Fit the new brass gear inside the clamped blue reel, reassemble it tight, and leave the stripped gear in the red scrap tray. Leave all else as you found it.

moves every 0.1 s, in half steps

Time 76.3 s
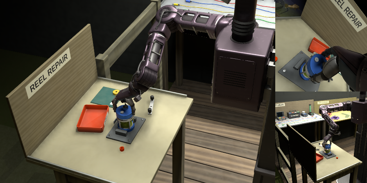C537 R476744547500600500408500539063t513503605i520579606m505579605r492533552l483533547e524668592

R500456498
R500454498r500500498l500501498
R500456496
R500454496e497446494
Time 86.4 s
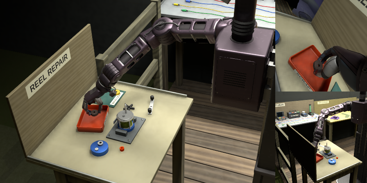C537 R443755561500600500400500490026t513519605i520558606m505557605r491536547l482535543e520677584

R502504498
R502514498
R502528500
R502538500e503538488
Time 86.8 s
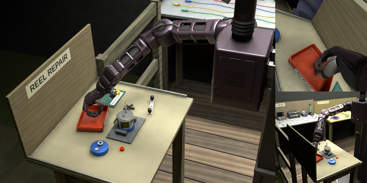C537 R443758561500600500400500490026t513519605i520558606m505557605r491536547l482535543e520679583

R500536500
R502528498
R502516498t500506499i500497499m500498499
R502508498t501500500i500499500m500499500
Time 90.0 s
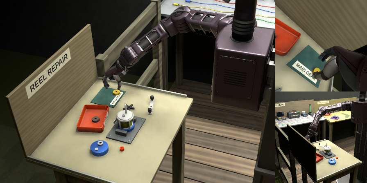C537 R461754604500600500409500540044t513511605i520567606m505568605r492534555l482533550e541676606

R512520525500512500500
R507522509502508500500
R502516500
hold
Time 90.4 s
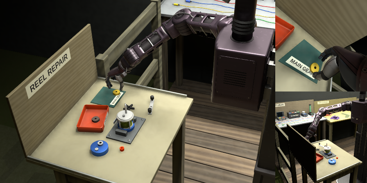C537 R463758608500600500411500547044t513511605i520567606m505568605r492534555l482533550e541679606

R502500498
hold
hold
R502508500
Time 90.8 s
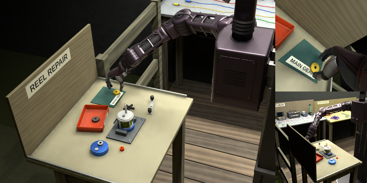C537 R463758608500600500411500547044t513511605i520567606m505568605r492534555l482533550e541679606

R504520500
R504528500
R502524498
R502516498
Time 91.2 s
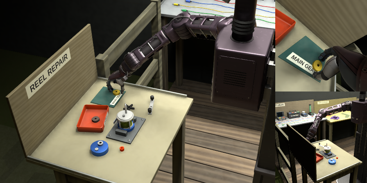C537 R464763608500600500411500546044t513511605i520567606m505568605r492534555l482533550e541683605

hold
hold
Rt500506500i500495500m500495500
hold
Ri500494500m500495500
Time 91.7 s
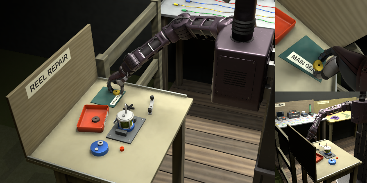C537 R464764608500600500411500546039t513514605i520565606m505565605r492534555l482533550e541683604

R500500498t500505500i500494500m500495500
Rt500504500i500494500m500495500
Rt500504500i500493500m500495500
Rt500499500i500499500m500495500
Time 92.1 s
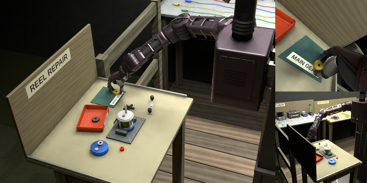C537 R463764608500600500411500547029t513518605i521559606m505559605r492534555l482533550e541683604

Rt500504499i499496499m500499499
Rt501510498i499495499m500498499r500500499l500500499
Rt501514497i499494498m500497498r500500497l500500498
R502498498l501500498
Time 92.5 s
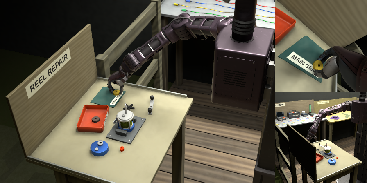C537 R463764608500600500411500546027t512518605i520558606m505558605r492534554l482533549e541683604

Ri499493498m500496499l501500498
Rr500500498l501500498
Rr500500498l500500498
hold
Rr500500498l500500498
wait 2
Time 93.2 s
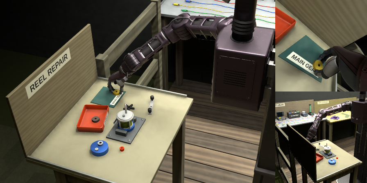C537 R464764608500600500411500546027t512519604i520558605m506558605r492533550l482533545e541683604

R502486498r499501498l500501498e498486504
R502470496500498500500
R500442498
R502420498500496500500
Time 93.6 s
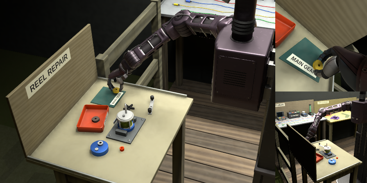C537 R464759608500600500411500546027t512519604i520558605m506558605r491534548l482534543e542679606

R502396496500494500500
R503390490500492500500r500501499l500501500e522432524
R506394473500492500500e520430518
R512410453500492498500
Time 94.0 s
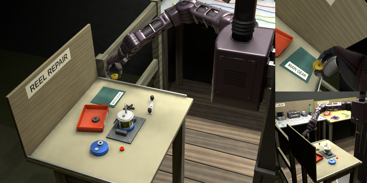C537 R464738606499600500409499542027t512519604i520558605m506558605r491535547l482535543e546666611

R515432428500490498500
R520454410500490500500
R524476393500490500500
R525490385498492500500
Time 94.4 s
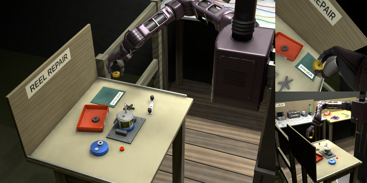C537 R468728590500600500406500535027t512519604i520558605m506558605r491535547l482535543e547661612

R525498383498492500500e468498481
R525500383500492500500
R527500383500492498500
R525500385500492498500
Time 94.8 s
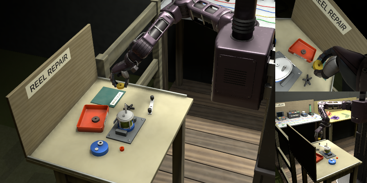C537 R473728567500600500405500530027t512519604i520558605m506558605r491535547l482535543e540661607

R523498399500492500500e455506468
R518500418500494500500e461504470
R513508447500496500500e472504479
R507516471
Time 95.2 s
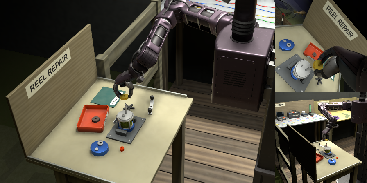C537 R477729551500600500404500526027t512519604i520558605m506558605r491535547l482535543e532663601

R503518488
R502516496
hold
hold
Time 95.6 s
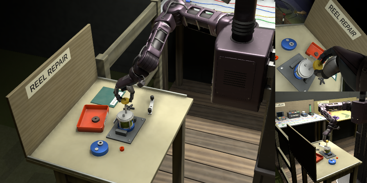C537 R477732550500600500403500526027t512519604i520558605m506558605r491535547l482535543e531665600

hold
R500500496
R500504498
R500508498
R500510500
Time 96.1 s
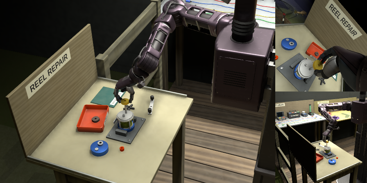C537 R477733550500600500403500526027t512519604i520558605m506558605r491535547l482535543e531665600

R500508498
R500508498
R500508496
R502508498
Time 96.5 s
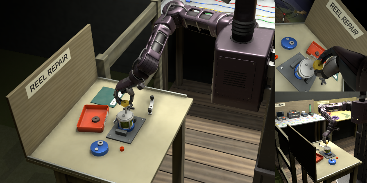C537 R477735550500600500403500526027t512519604i520558605m506558605r491535547l482535543e531667600

R502508498
R502506498
R500506496t502512498m499495499r500501500
R500506496
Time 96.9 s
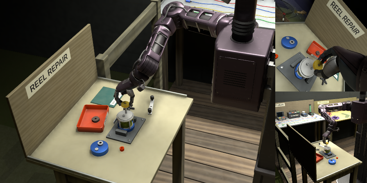C537 R477736550500600500403500526027t513519605i520558605m505558605r492535547l482535543e531668600

R502510496
R502510498
R502512498
R500510498
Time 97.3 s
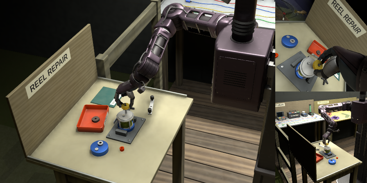C537 R477739550500600500403500526026t513519605i520558605m505558605r492536547l482535543e531670599

R500512496
R500512498
R502512498
R502510498
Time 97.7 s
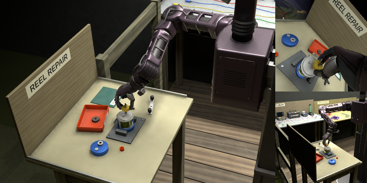C537 R477741550500600500403500526026t513519605i520558605m505558605r492536547l482535543e531672599

R502510496t500510498i499493499m500497499
R500512496t500508498i499494499
R500512496
R502510498t500509498r500500501
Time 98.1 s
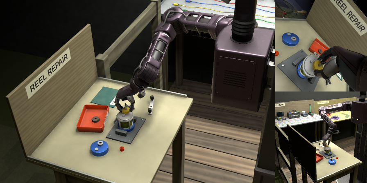C537 R477744550500600500403500526027t513518605i520558606m505558605r492536547l482535543e531673599

R502510498
R502512498
R500512498e498504496
Re498498498
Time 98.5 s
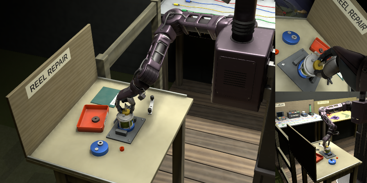C537 R477746550500600500403500526027t512518605i520558606m505558605r492536548l482535543e531675598

hold
hold
Rt500506499i500497499m500498499
Rt500501500i500499500m500499500
R502498498t500498500i500502500m500502500
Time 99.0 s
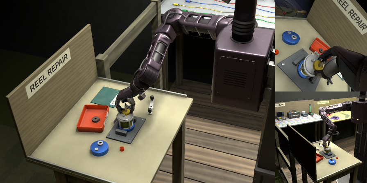C537 R477746550500600500403500526028t512517605i520559606m505558605r492536548l482535543e531674598

R502494498t500496500i500504500m500504500
R500486498t500493500i500509500m500509500r500500501l500499501
R500474496t500498500i500504500m500503500r500498502l500498502
R500454496t500488500i500512500m500513500r500498503l501498503
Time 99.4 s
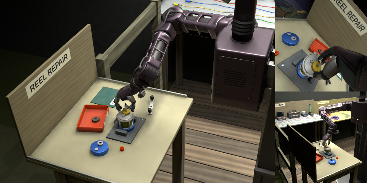C537 R477743550500600500403500526040t512512605i520565606m505564605r492535549l482533545e531673599

R500438496500502500500t501479499i500521499m500522500r500498503l501499505
R495440488i500521499m501522500r500499503e491460495
R484454477500504500500e476452480
R468474459500504500500r500500502e458460458
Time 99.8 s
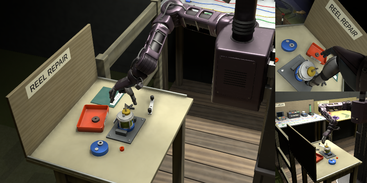C537 R475732547500600500404500528081t513492604i520588605m505587606r492533553l482533549e529665598

R454488442500506500500l500500501e448482443
R443496427500506500500r500500502e440490421
R438500419500506500500e439488409
R434500416500506500500e442494401
